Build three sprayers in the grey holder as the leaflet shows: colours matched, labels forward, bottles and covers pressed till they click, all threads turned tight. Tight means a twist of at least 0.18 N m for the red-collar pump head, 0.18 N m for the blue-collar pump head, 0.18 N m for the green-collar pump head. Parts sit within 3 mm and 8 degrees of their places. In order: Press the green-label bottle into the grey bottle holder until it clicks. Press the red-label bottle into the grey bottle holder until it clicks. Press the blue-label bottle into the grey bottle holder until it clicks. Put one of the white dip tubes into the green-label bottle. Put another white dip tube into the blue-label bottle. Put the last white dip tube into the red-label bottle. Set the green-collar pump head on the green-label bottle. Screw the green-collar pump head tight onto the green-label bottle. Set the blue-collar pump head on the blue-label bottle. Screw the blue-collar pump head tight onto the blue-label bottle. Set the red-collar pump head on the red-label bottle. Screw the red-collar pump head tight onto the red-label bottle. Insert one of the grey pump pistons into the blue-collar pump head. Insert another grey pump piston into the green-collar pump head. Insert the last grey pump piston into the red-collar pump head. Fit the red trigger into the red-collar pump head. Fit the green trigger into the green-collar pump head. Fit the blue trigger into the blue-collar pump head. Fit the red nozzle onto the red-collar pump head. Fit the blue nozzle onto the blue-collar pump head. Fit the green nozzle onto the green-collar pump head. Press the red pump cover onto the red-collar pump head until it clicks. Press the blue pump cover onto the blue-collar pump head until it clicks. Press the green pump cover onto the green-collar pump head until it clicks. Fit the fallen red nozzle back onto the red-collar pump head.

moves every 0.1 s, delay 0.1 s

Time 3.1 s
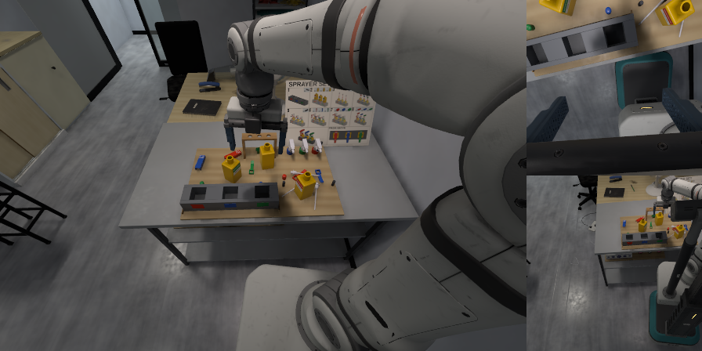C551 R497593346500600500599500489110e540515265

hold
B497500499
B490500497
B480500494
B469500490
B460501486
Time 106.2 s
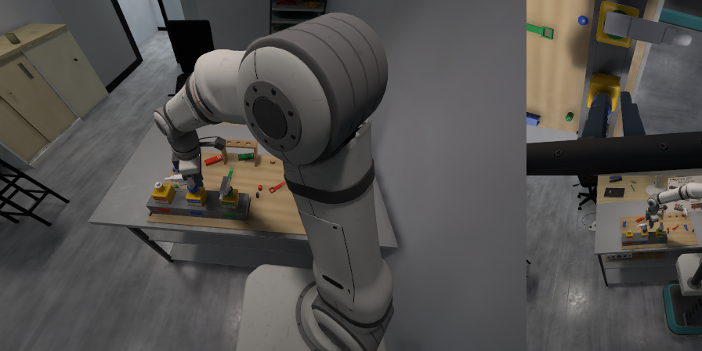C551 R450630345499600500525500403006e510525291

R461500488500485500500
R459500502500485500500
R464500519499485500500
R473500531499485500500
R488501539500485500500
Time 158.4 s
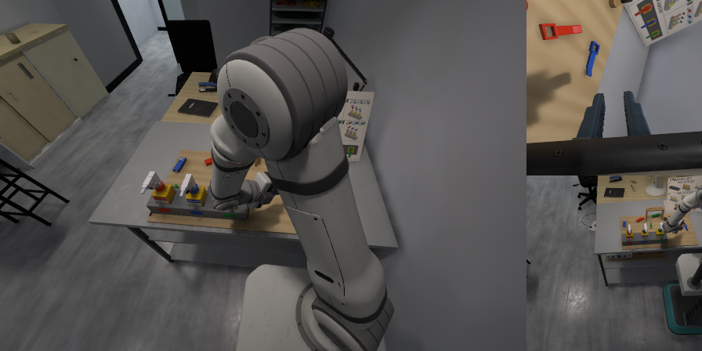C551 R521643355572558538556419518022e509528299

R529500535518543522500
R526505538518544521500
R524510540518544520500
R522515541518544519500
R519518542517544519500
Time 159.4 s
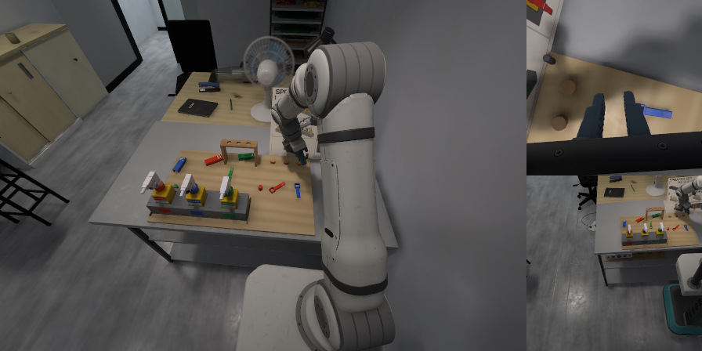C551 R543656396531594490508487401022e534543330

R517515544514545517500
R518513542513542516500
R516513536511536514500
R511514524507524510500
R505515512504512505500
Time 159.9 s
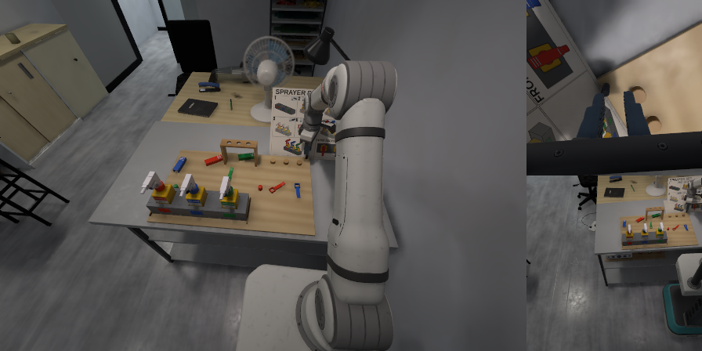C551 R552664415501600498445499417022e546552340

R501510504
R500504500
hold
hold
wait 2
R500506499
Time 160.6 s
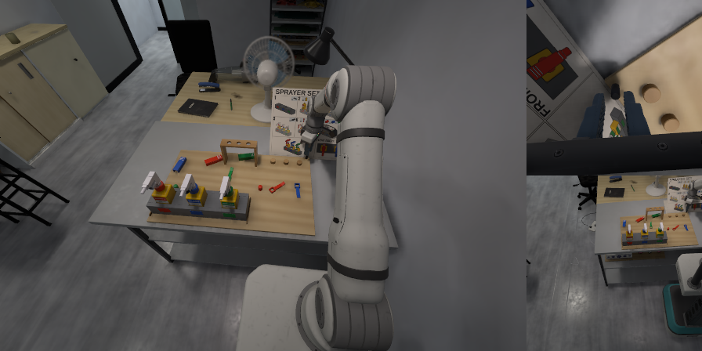C551 R552666416500600500442500418022e547554341

R500511498500500500478
R500510498
hold
hold
hold
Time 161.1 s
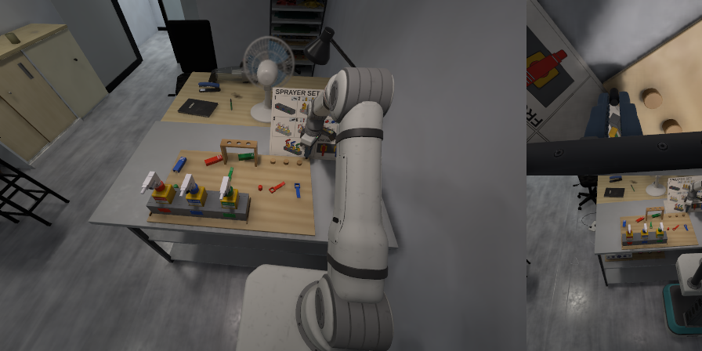C551 R552670416500600500442500418010e547555342

hold
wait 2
R499490499
R496480497499498500500
R485471488495490497500
R473469477490481494500
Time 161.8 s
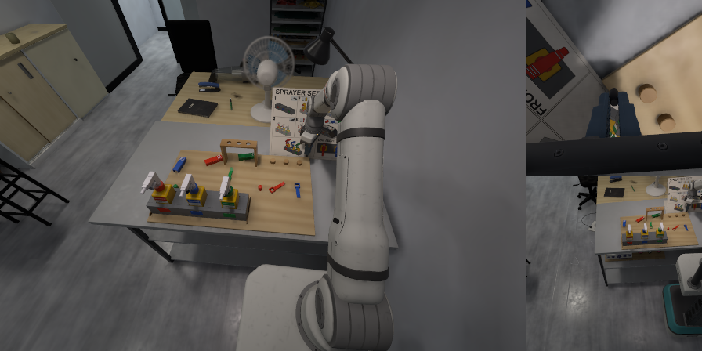C551 R550663414501600498447498415009e545551339

R461469466485472490500
R456470458481466487500
R456470455479462484500
R457469455478460482500
R460467455478459481500
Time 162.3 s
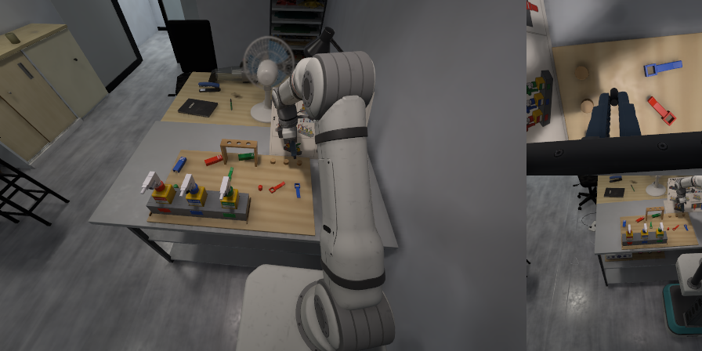C551 R529647394532592477500475403009e527544331

R461465457479459479500
R461463459481459478500
R460462462482459477500
R460463462482460476500
R459465463482461476500
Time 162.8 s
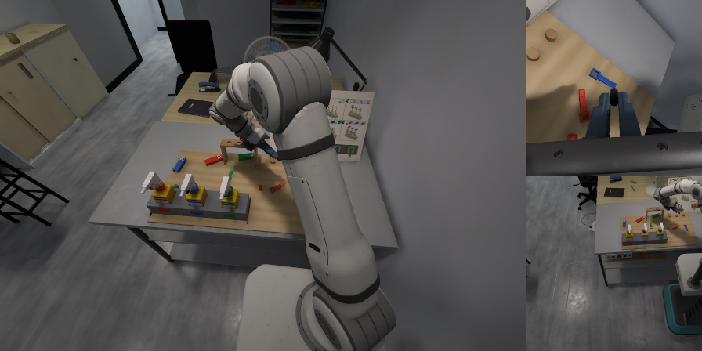C551 R509629374577563491544437436009e506539316

R458469462482462474500
R458474461482463473500
R458480458482464471500
R459486456482466469500
R460492454482469466500
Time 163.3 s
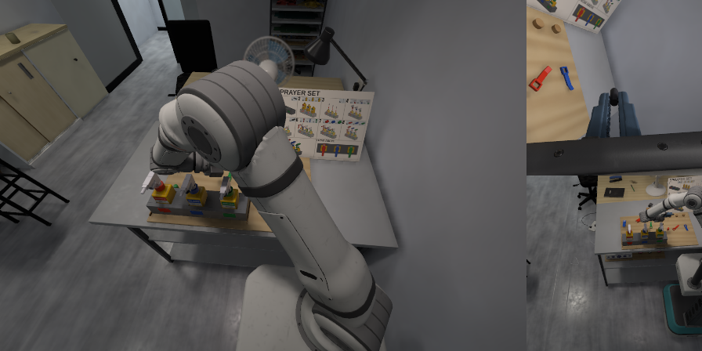C551 R487617353591524534529405490009e489537297

R461498454481472464500
R462503455482475462500
R462507457482476461500
R459512461482478461500
R455517467481479461500
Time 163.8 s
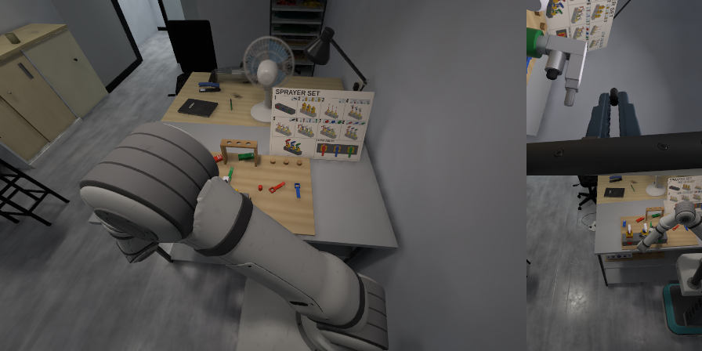C551 R467619331569487571461410521009e471546279

R448522477479481461500
R441526487477482462500
R434527499476483464500
R431525507477484467500
R431520515480484471500
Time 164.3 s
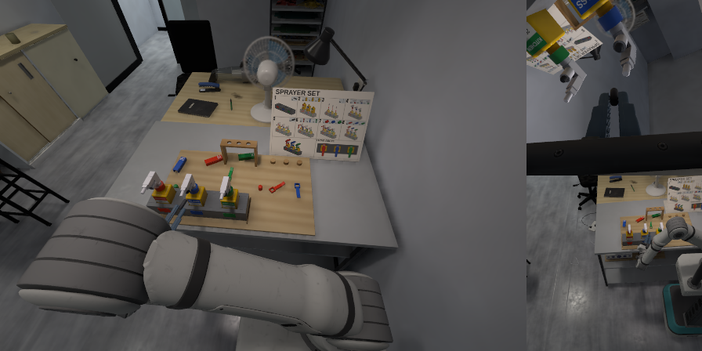C551 R436631326533487594410464526009e460557268

R434514519483485475500
R445508522488487480500
R458504522491490485500
R476501522495493491500
R489499521
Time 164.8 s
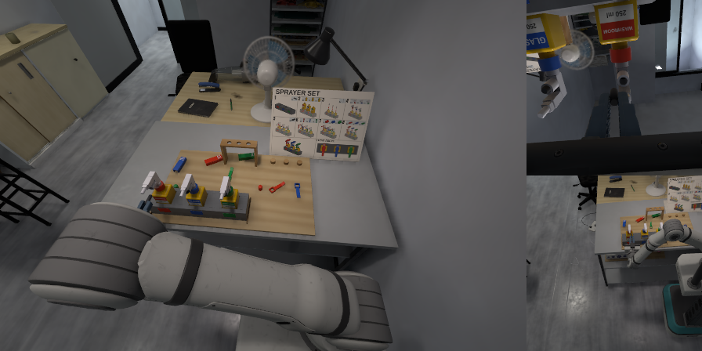C551 R411635335511499599401499511009e458560271

R498499515499499500500
hold
hold
R501500500500500500500
R500500501500500500509
R501500502499500500500
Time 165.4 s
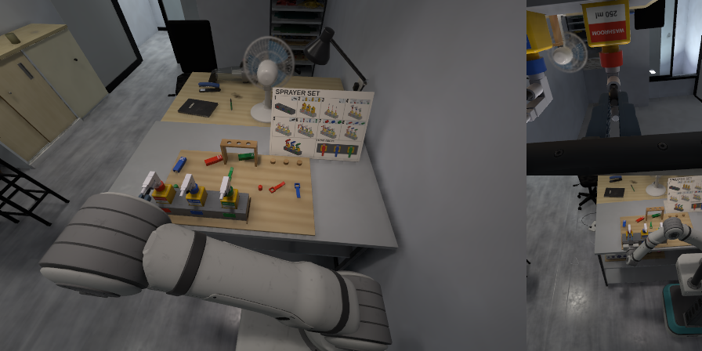C551 R411635339510500600400500510009e459560274

R501500504498499500500
R501501506498499500509
R501502506499500500509
R500501505
R500500504500500500509
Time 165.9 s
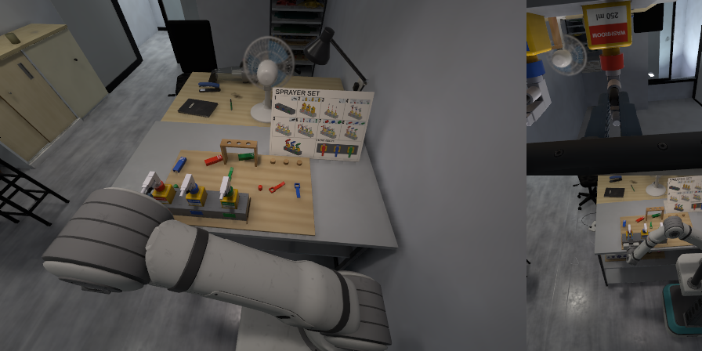C551 R411636341509502600400500509011e459559275

hold
hold
R500500500
hold
R500500501
R500500504
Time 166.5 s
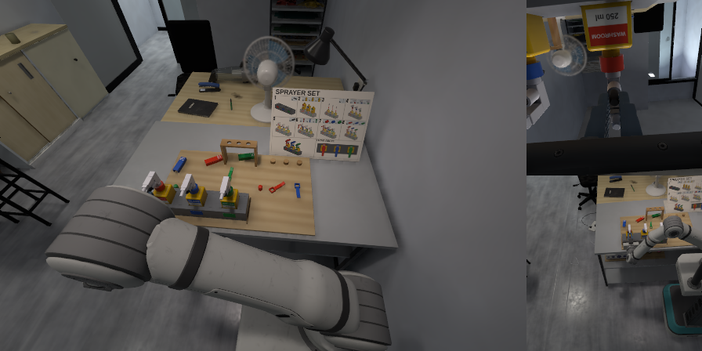C551 R411636342509502600400500509011e459559275

R501499508
R501500510
R501500509
R501500507
R501499505
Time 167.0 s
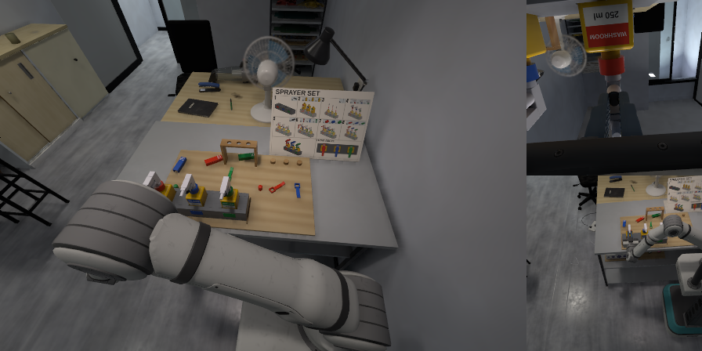C551 R412636346509502600400500509011e460559278

hold
R500499502500500500509
hold
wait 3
R500500502500500500510
R500500502500500500508
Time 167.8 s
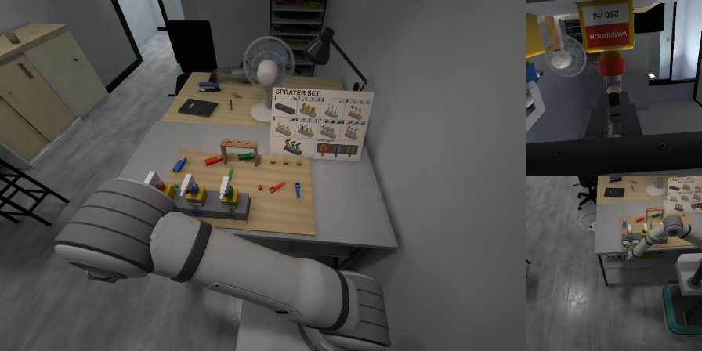C551 R411636347509502600400500509019e460559278

hold
hold
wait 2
R500500496
R501500491500500501500
R503502488500502503500
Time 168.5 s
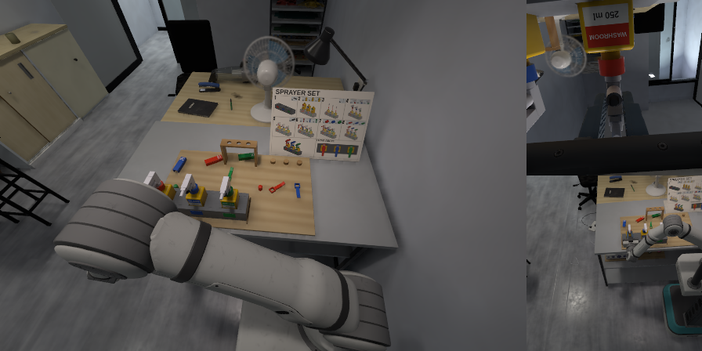C551 R412636345509502600400500509019e460559277

R507504488499504505500
R513507491498507509500
R521510491496511513503
R534513490495518520500
R546516487495524527505
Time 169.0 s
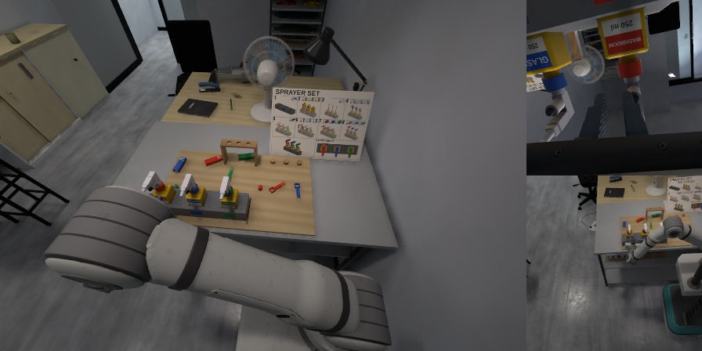C551 R420640340524510597405481526022e460559275

R557514484495531532500
R562510482495536535500
R564501480496539535500
R563495480497540534503
R561489480497541534500
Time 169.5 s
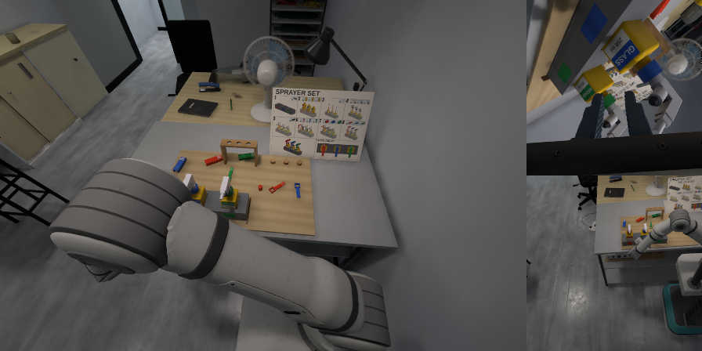C551 R450643330560541568460442571027e471546278

R558486482498542533500
R555485486499542532500
R551487491501542531504
R548489501503543530500
R545493511504545528500
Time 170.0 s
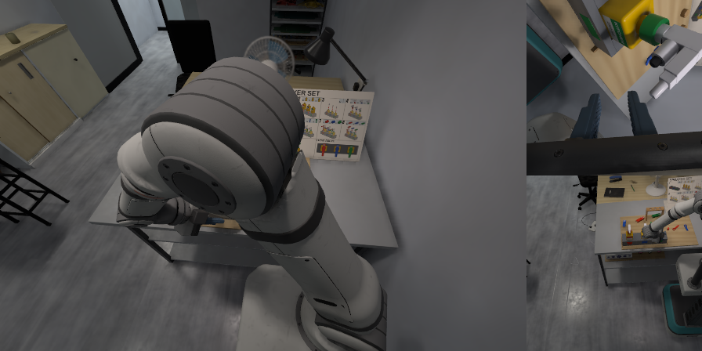C551 R477637325559577523549443566031e501526282

R542499522506545525500
R538504531508545523500
R535510538510546520500
R532516545510547519500
R529525549510547517500
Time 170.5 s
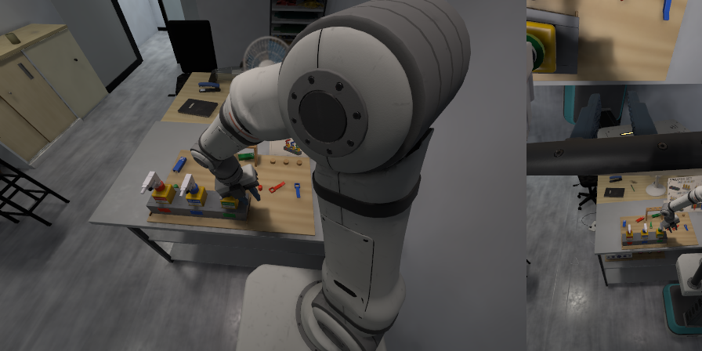C551 R496640341530595497595469496031e520521289

R525531552509547516500
R523537553509546514500
R521541553508543513500
R519545545507536510500
R515544535505528508500
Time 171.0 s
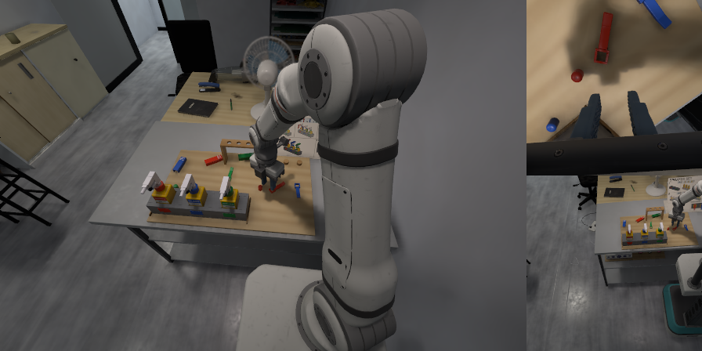C551 R508659366504600498568496426031e525529310

R509538520503517504500
R503528509502507502500
R500515502
hold
hold
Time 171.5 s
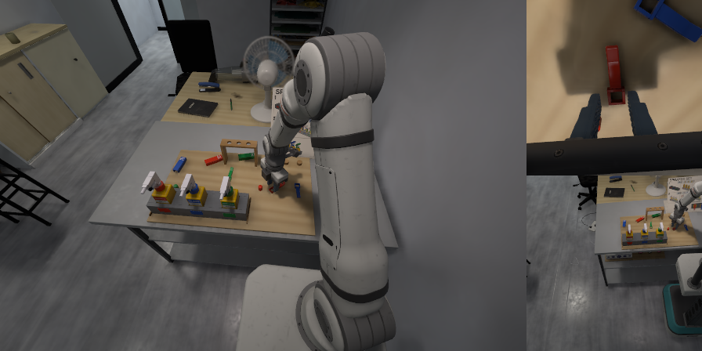C551 R511671372499600501555501417031e526536321

hold
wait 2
R499504498
R499509497499501499500
R499511498
R500510500500500500500
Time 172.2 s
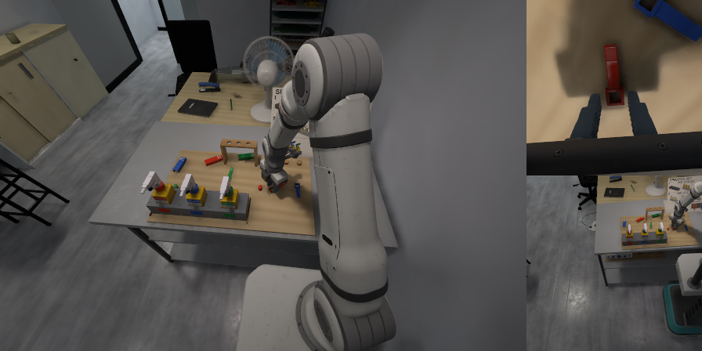C551 R511673371500600500555500416031e524537322

hold
R501502499
hold
R500500500500500500469
hold
hold
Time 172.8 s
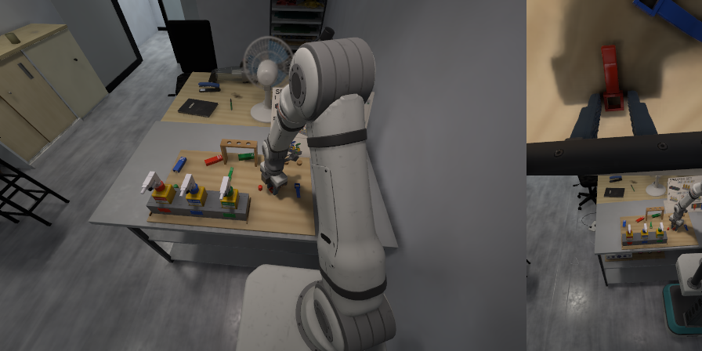C551 R511675371500600500555500416026e524538323

hold
hold
hold
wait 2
R499490499500499500500
R496479499500497499500
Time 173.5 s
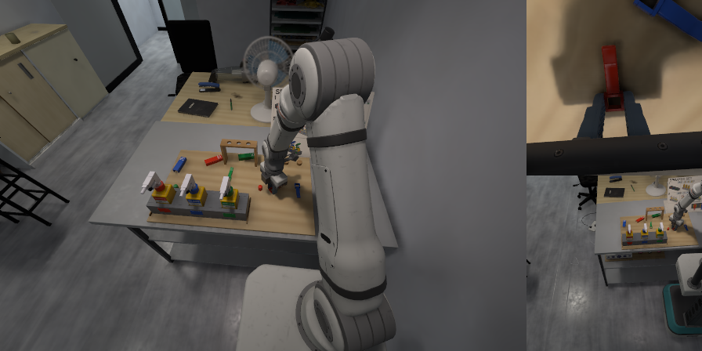C551 R511674371500600500555500417021e525537322

R488467495498489496500
R478462492497478493500
R468460489496467488500
R462461487495460484500
R460462488496457480500
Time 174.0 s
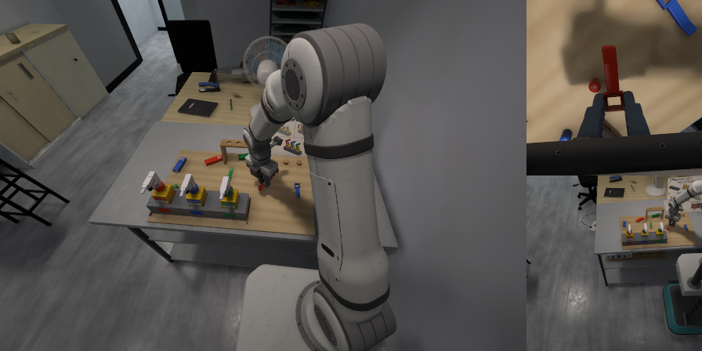C551 R499656367516599499584486448021e518531310

R461463489497456478500
R462463490499457476500
R461463491500458475500
R459463492502459473500
R457464490503460472500
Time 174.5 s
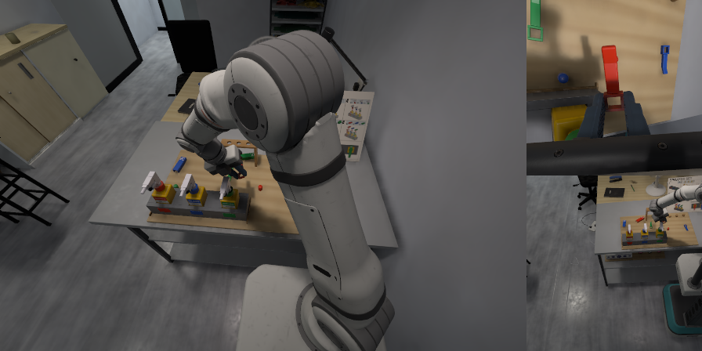C551 R479637362550584522583447516021e503531299

R454466487503460472500
R453469484502461471500
R453474481501462469500
R453479478500463468500
R454485475498464467500
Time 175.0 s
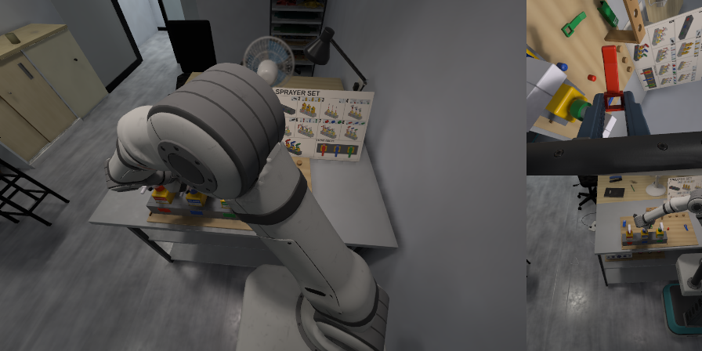C551 R455622354557553563520417553021e489534286

R456491474498466465500
R457497474497467464500
R457502475497468463500
R458506477497469462500
R457511478498469461500
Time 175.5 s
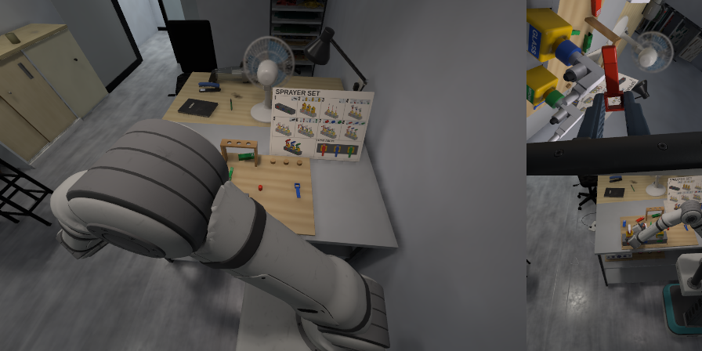C551 R432620341537527589439435545021e476540276

R457515480498470460500
R458517481499471461500
R462518485500474464500
R468517491501478469500
R481512502501486480500
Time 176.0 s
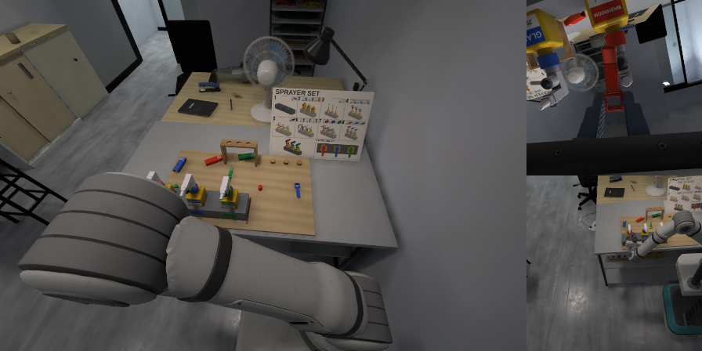C551 R412628333504514599401491506021e468548269

R492506510500493490500
R499502510
hold
hold
hold
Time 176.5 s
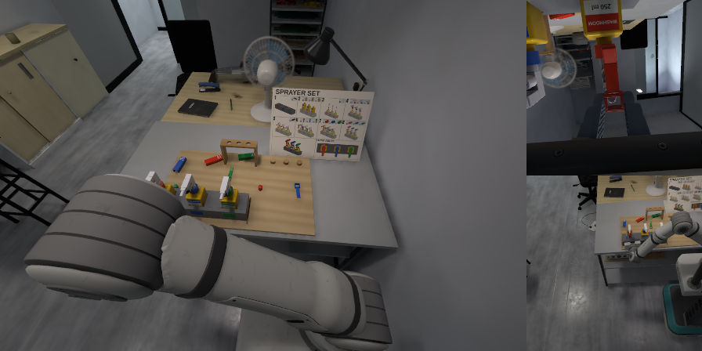C551 R410630336499514599400500499021e467549271

R502498505501501501500
R504497510
R504498514
R503499513
R501499510
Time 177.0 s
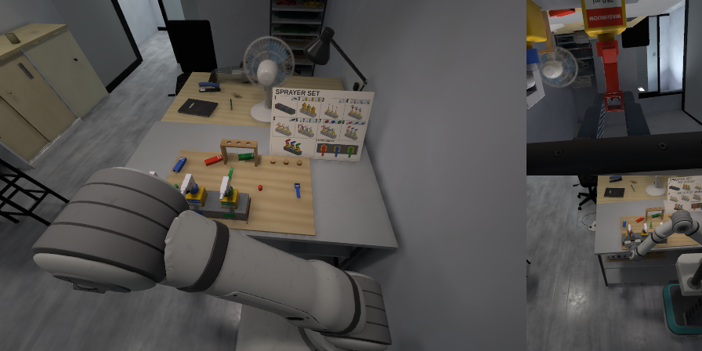C551 R411629340500513599400499500021e467549274

R500499506
R499499503
R498500502
R499501501
R500503501
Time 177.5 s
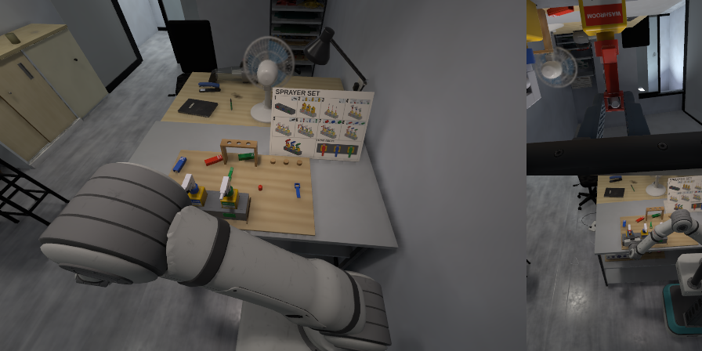C551 R411629342500513599400499501021e467549275

R500503502
R500501503
hold
hold
hold
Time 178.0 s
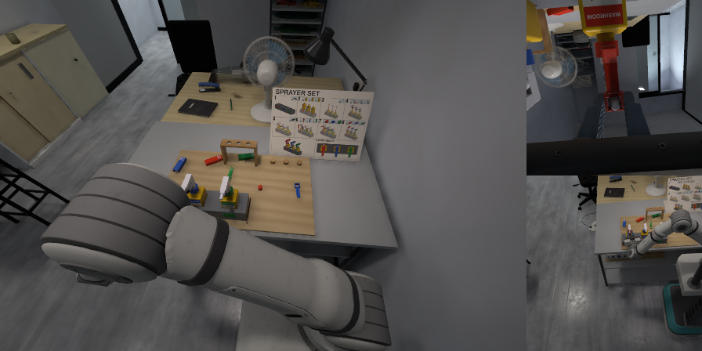C551 R411630342500513599400499500021e467549275

R501500501504503500509
R501499502508506499500
R501500502510507499500
R501499502509507499500
R501500504
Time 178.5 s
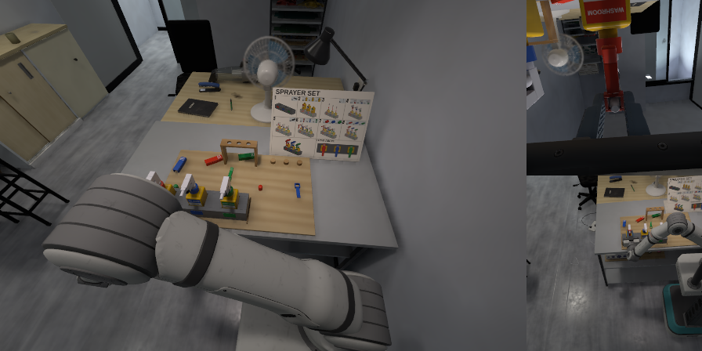C551 R411630343509501600400500509021e462556275

R501500505502502500500
R501499504501500500509
hold
R501500502500500500509
hold
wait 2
